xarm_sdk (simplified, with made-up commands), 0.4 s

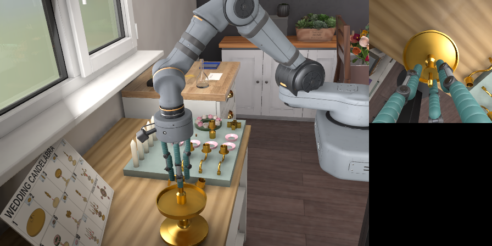R 524 181 197, -2 0 -100, 98 -17 -2, 34. Camera 263 933 746, 27 -86 -43, -96 -27 -7
arm.set_servo_cartesian([523.9, 181.2, 196.6, -179.0, 0.3, 79.9])
arm.set_gripper_position(226)

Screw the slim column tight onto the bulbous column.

arm.set_servo_cartesian([524.1, 181.3, 196.6, -179.2, -0.5, 132.8])
